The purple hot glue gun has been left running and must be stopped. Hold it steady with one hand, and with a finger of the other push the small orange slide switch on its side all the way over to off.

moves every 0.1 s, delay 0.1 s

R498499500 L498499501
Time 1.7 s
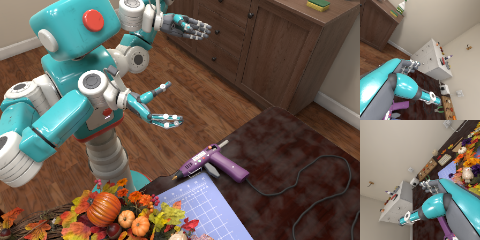C549 R495593344596485525529535411063t510492581i514569582m503570583r492570580l481569568e419607321 L510582394577497436440461430064t510508581i514431582m503430583r492430580l481431568e486582450

Lt505498501i500498499m500499500
Lt524483500i501494497m500494499r500498499
R499500501 L499500500t538462491i502484491m500485497r499491497l498497498
Lt533446478i503480486m500478492r498481490l496494496
Lt508441469i503482485m500476487r497481489l493489491
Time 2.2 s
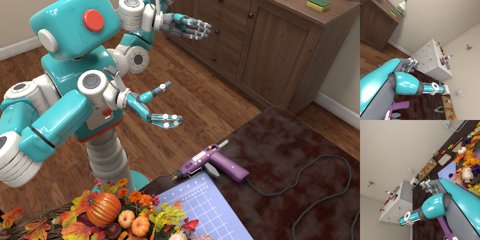C549 R495593344596485525529535411063t510492581i514569582m503570583r492570580l481569568e419607321 L510582394577497436440461430055t541485579i515420577m503420581r491424578l481430567e486582450

Lt492457474m500487491r498485488l494490490
Li501495495m500493494r499494495l497496495
Lt491493498i499502502
Lt496504505i495517514m500514509r500508506l499500499
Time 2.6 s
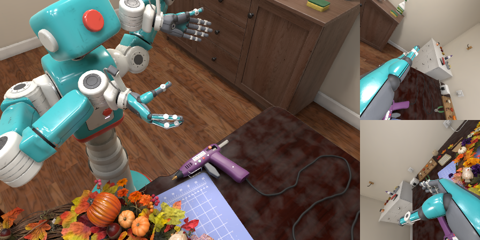C549 R495593345596485525529535411063t510492581i514569582m503570583r492570580l481569568e419607321 L510582394577497436440461430020t541434549i518406564m502401570r489406567l475422560e486582450

Lt494514509i494540520m500550510r501535513l501515508
Lt487523507i495554514m501567487r504560497l507541504
Lt479528500i498544505m502551471r504556472l510550485
Lt480528497i500524499m501522472r502532466l508535471
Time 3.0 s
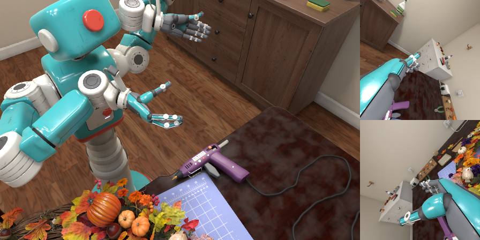C549 R495593344596485525529535411063t510492581i514569582m503570583r492570580l481569568e419607321 L510582394577497436440461430000t533440557i510450585m503461572r493455575l480451569e486582450

Lt484529497i501510498r500508480l505513475
Lt485530494i500507499m500501495r501501495l502501489
Lt486530493i499506499m500501497r500500497
R499502501499499501500 L502500498501501500500t486530493i499505499l500500499
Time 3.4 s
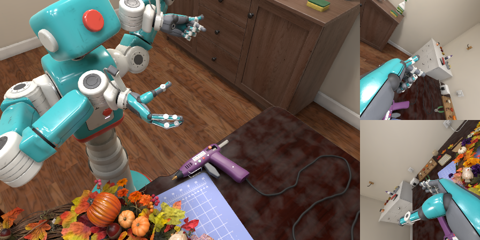C549 R495593344596485525529535411063t510492581i514569582m503570583r492570580l481569568e419607321 L510582394577497436440461430000t531441560i510458584m504471551r493474547l485475540e486582450

R500507502497498503500 L508501494503503500500t491531489l500500499
R502515503495497505500 L516505488506506501500t493524496i499505498m500500499
R503522504493495507500 L524508483508509502500
R504527506491494509500 L530515481510511502500t498503500i499504499
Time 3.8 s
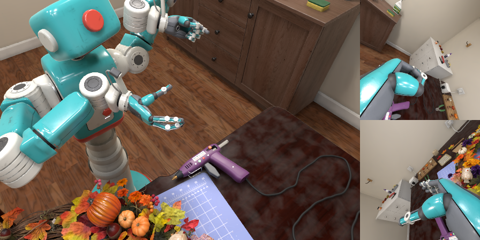C549 R496597345595491529530532410063t510492581i514569582m503570583r492570580l481569568e419609321 L515584390572502431436465432000t517469552i511465583m504471549r493474544l485475539e491584449

R505530507489493511500 L532522481511513502500i499500500
R505532507488493511500 L529530483512514503500t499501500i499501500
R505532507489493511500 L525535486512514503500t499500500i500502499
R504532506489493511500 L522538488512514502500t499500500
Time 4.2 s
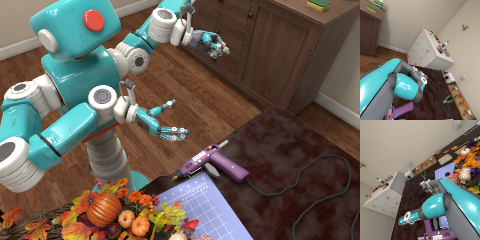C549 R498609348593508537534524409063t510492581i514569582m503570583r492570580l481569568e420611321 L527593382560515422427472438000t516471553i511467582m504471549r493474544l485475539e498591448

R504533506489493512500 L519539489512513502500
R504533506489493512500e506501502 L517540490513513503500t499499500i500501500
R504533506488493511500 L515540491513513503500i500502500
R504532506488492511500 L512541493512514503500i500501500
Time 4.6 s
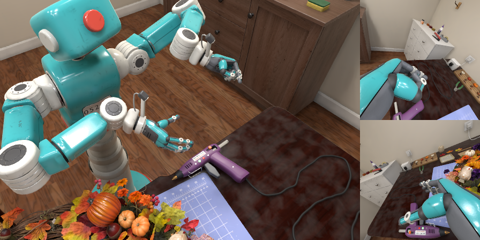C549 R501625351584533543541515410063t510492581i514569582m503570583r492570580l481569568e423613321 L536612376541535415415479451000t515471553i511468582m504471549r493474544l485475539e506605448

R504532506489492512500 L508542495512514503500i500499500
R504532506489493512500 L502543498512513502500i500499500e503519501
R504533506489493511500 L496544501512513502500
R504533506489493511500 L491543504513514503500i499500500
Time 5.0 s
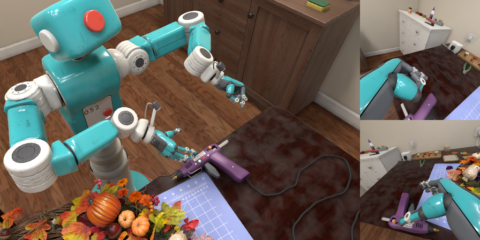C549 R503638353574551545548508412063t510492581i514569582m503570583r492570580l481569568e426614323 L539629374525549416409483463000t514471553i512469582m504471549r493474544l485475539e508613449

R505533506489493511500 L487543506513514503500i500501500
R505532506489493511500 L484540506512513503500i500499500
R505530505490494510500 L482536505511512503500
R504525504491495509500 L482531505510510502500
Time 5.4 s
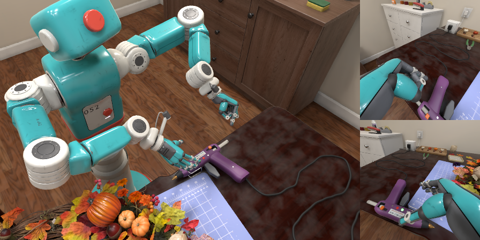C549 R505653355559568542556503417063t510492581i514569582m503570583r492570580l481569568e432616326 L534647375506564423403484479000t514471553i512470582m504471549r493474544l485475539e507610450

R503521504492495508500 L484525505508509502500
R502516503494496506500e512500509 L486518504506507502500
R501511502496497504500 L490512502505505501500
R500506501 L493507501
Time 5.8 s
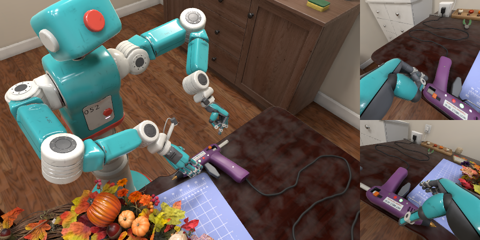C549 R507662357548579537561500421063t510492581i514569582m503570583r492570580l481569568e437617329 L528658377494572431402483490000t514471553i512470582m504471549r493474544l485475539e507612449

L496502501501501500500
hold
hold
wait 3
R497499501 L498499502
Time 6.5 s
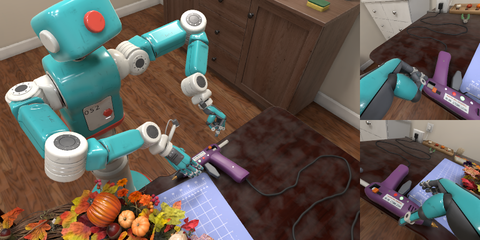C549 R507664357546581537562500422063t510492581i514569582m503570583r492570580l481569568e438618330 L526660377492574433402483492000t514471553i512470582m504471549r493474544l485475539e508613449

hold
hold
R498499500 L498499501
hold
Rt500501500i500499500m500499500r500499500l500499500
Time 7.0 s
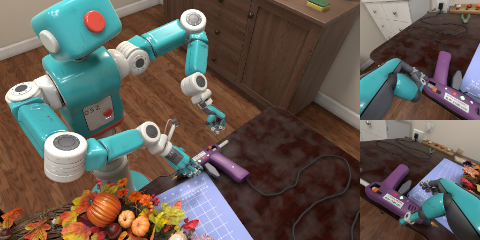C549 R507664357546581537562500422063t510492581i514569582m503570583r492570580l481569568e438618330 L526660377492574433402483492000t514471553i512470582m504471549r493474544l485475539e507613449

R499502501t500506502i500497501m500498500r500497500l500498501 L498500501
R500506502t501526503i500486503m500491501 L498501501
R501512503t500512502i500493501m500497500 L498503501
R501517503t500495499i500501500l500499501 L498505501
R502517503499500500500i500507498 L498506501
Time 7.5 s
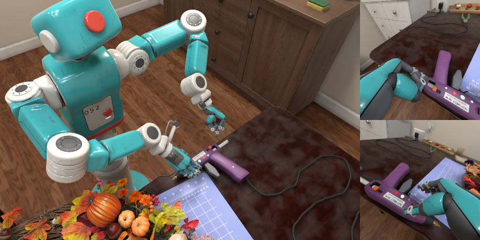C549 R507667357546581537562500422043t510509584i514559585m503564583r492567580l481567569e439620330 L526661377492574433402483492000t514471553i512470582m504471549r493474544l485475539e507613449

R502515503 L498505501
R501512503t500496499m500501500 L498504501
R500509502 L498503501
R499505500
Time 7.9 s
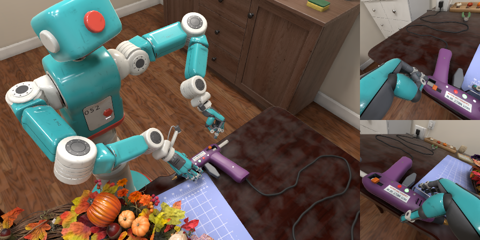C549 R509674359546581536562500422059t510495582i514564584m503566583r492567580l481566569e441625333 L526663377492574433402483492000t514471553i512470582m504471549r493474544l485475539e508616449

hold
hold
Rt500501500m500499500r500499500l500499500
R499499501501501500500t500504500i500499499m500495500r500495500l500496502 L499500501
R499500502t500504500i500499499l500497501
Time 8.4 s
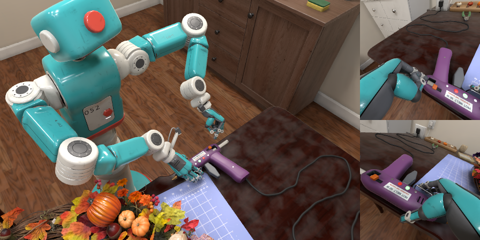C549 R509675359546581536562500421057t510497582i514564584m503565583r492566580l481564570e441626333 L526664377492574433402483492000t514471553i512470582m504471549r493474544l485475539e508616449

Rt500504500i500499499m500495500r500495500l500495502 L499501501
R498500502t500504500i500504499m500495500r500495500 L499502501
Rt500504500i500506499m500495500r500495500l500496501 L498503501
Rt500504500m500495500r500495500l500496500 L498502501
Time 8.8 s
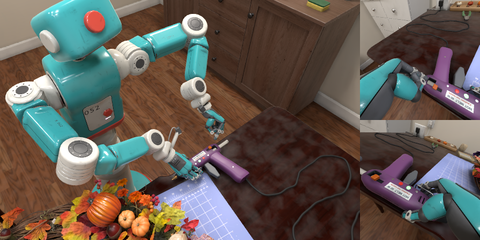C549 R509675359546581536562500421050t510501582i514563584m503559583r492560580l482558572e441626333 L526665377492574433402483492000t514471553i512470582m504471549r493474544l485475539e508616449

Rt500504500m500495500r500495500l500497499 L499502500
Rt500504500m500495500r500495500l500501499 L499503500
Rt500504500m500495500r500495500l499504499 L499503500
Rt500504500m500495500r499500500 L499503501
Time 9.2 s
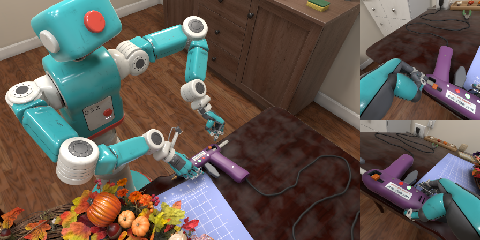C549 R509675359546581536562500421044t510506582i514568583m503552583r492556580l482557572e441626333 L526666377492574433402483492000t514471553i512470582m504471549r493474544l485475539e508618449

Rt500499500m500495500 L499502501
Rm500495500 L498502501
Rm500495500 L498503500
Rt501515499i500492502m500496499r500498500 L499503500
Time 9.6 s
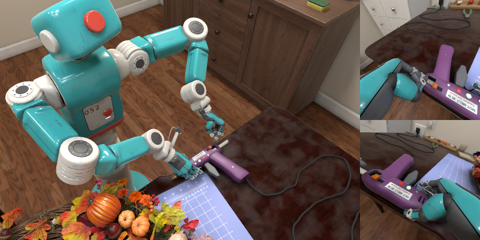C549 R509675359546581536562500421043t510504582i514568583m503548583r492556580l482559572e441626333 L526668377492574433402483492000t514471553i512470582m504471549r493474544l485475539e508620448

Rt502531492i500483502m500493497r500496500l500499500
Rt504541483i499476501m500490495r500494500l500498501 L499501501
Rt504537484m500486494r500492499
Rt504537483i500482498m501483494
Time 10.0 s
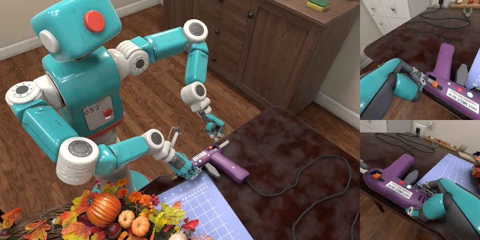C549 R509675359546581536562500421034t510510582i513559584m502549583r492556580l482557573e441626333 L526669377492574433402483492000t514471553i512470582m504471549r493474544l485475539e508621448

Rr500492499
Rt504537482
Rt503538482i500487499
L498500501
hold
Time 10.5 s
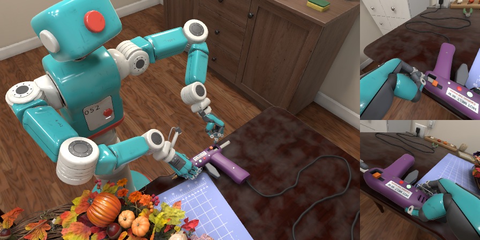C549 R509675359546581536562500421032t511509582i513556584m504548583r492555580l482557573e441626333 L526669377492574433402483492000t514471553i512470582m504471549r493474544l485475539e508621448

hold
L497501498
L496503495
L496504496
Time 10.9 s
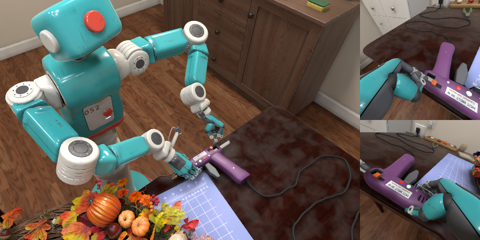C549 R509675359546581536562500421032t511509582i513556584m504548583r492555580l482557573e441626333 L525669376492574433402483492000t514471553i512470582m504471549r493474544l485475539e509624448

L496503498
L495501498
L494499497
L493499497
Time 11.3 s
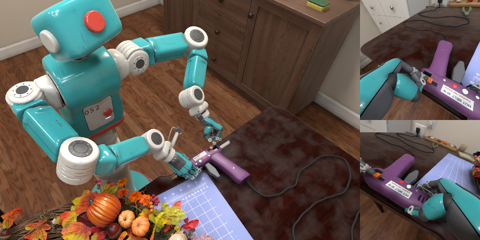C549 R509675359546581536562500421032t511509582i513556584m504548583r492555580l482557573e441626333 L524670375492574433402483492000t514471553i512469582m504471549r493474544l485475539e509627447

L493500497i500499500
L493500497i500499500
L493500496
Rt503535486i502490500m500484494r500493500
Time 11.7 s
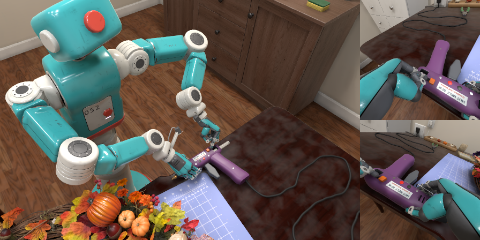C549 R509675359546581536561500421032t510510582i513556584m503548583r492555580l482557573e441626333 L522670373493574433402483492000t514470553i511466583m504471549r493474544l485475539e508630447

Rt503536484i502488500
Rt503538482i502487499m500483493r500492500
Li500502499
R500500502
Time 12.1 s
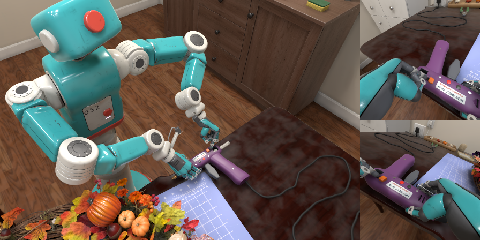C549 R508675359546581536561500421032t510510582i514556584m503548583r492555580l482557573e441626333 L522670373493574433402483492000t514470553i511466583m504471549r493474544l485475539e508630447

Rt501521494i501493500m499491497r500496500 L500498501i500503499
Rt501500500i500500501m500499500r500500499 L504493503
Rt500498500i500502501m500502500r500502500l500502499 L509485506i500503499
Rt500497500i500504501m501505500r500505500l500504499 L514477510
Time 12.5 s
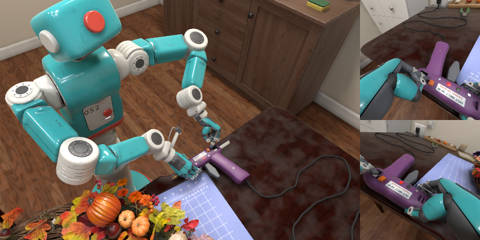C549 R509675359546581536561500421037t511506582i514558584m503549583r492556580l482557573e441626333 L524667374492574433402483492000t514471553i512470582m504471549r493474544l485475539e509625448

Rt499488498i500507499m501513499r500510500l500509496 L514473511i500499500
Rt499480496i500509498m500521499r499514500l500509496 L511474509
Rt499486498i500509497m499517499r499513499 L508479507
Rt500495500m499509500r499507500l499505497 L505485505
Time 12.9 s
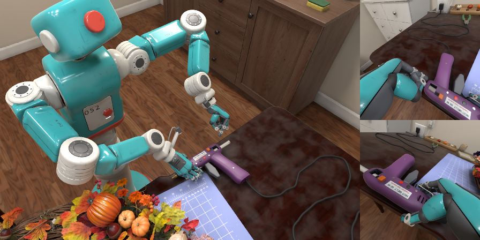C549 R509675359546581536562500421063t510490580i514567583m503568583r492570580l482565570e441626333 L530658378492574433402483492000t514471553i512470582m504471549r493474544l485475539e507611449

Ri500503499 L502491503
Ri500501500r500499501 L500496502
Rt500502501
Rr500498500l500502499
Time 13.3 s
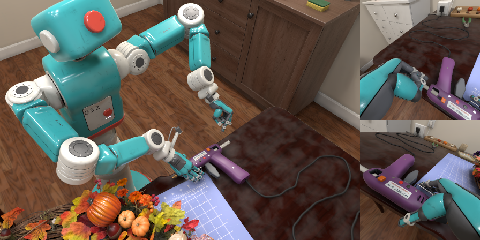C549 R509675359546581536562500421063t510491581i514569582m503570583r492572580l482567569e441626333 L531655378492574433402483492000t514471553i512470582m504471549r493474544l485475539e506608450

Rr500498500 L498499501
hold
Rr500499500
hold
R498498500
R497491500
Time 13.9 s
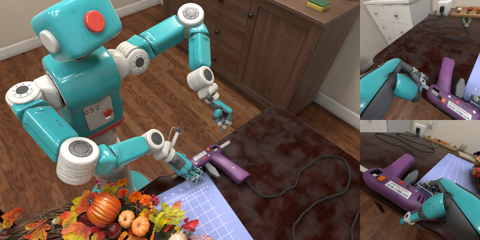C549 R509675359546581536562500421063t510492581i514569582m503570583r492570580l482568568e441626333 L531655378492574433402483492000t514471553i512470582m504471549r493474544l485475539e506608450

R496482499
R493471497r500501500
R491462495
R490462494
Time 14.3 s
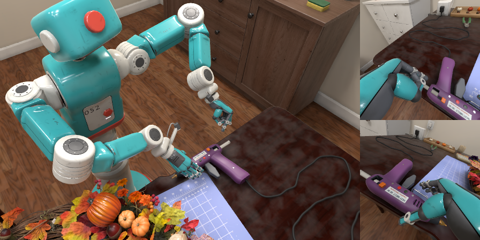C549 R508668359546581536561500421063t510492581i514569582m503570583r492570580l482568568e440622331 L531655378492574433402483492000t514471553i512470582m504471549r493474544l485475539e506608450

R491467494e490475494
R492476495e492481497
R493483497e493485498
Re498494500
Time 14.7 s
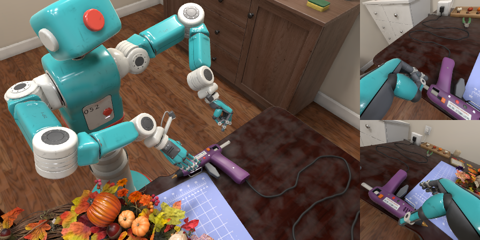C549 R504654356546581536562500421063t510492581i514569582m503570583r492571580l482568568e435610328 L531655378492574433402483492000t514471553i512470582m504471549r493474544l485475539e506608450

R498497500
hold
hold
R498499500
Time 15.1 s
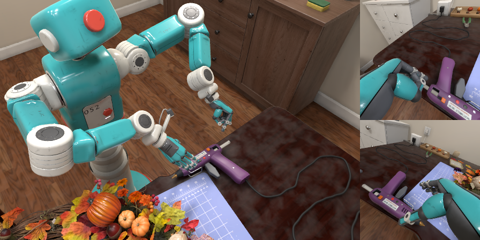C549 R504653356546581536562500421063t510492581i514569582m503570583r492571580l482568568e434609328 L531655378492574433402483492000t514471553i512470582m504471549r493474544l485475539e506608450

hold
hold
hold
hold
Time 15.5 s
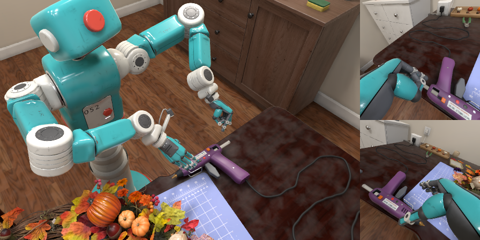C549 R504653356546581536562500421063t510492581i514569582m503570583r492571580l482568568e434609328 L531655378492574433402483492000t514471553i512470582m504471549r493474544l485475539e506608450

hold
hold
hold
hold
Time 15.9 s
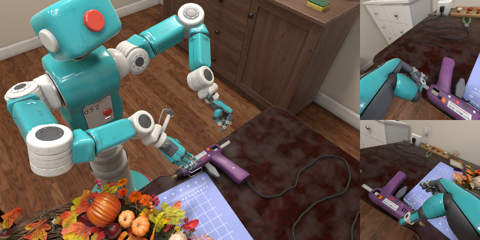C549 R504653356546581536562500421063t510492581i514569582m503570583r492571580l482568568e434609328 L531655378492574433402483492000t514471553i512470582m504471549r493474544l485475539e506608450

done
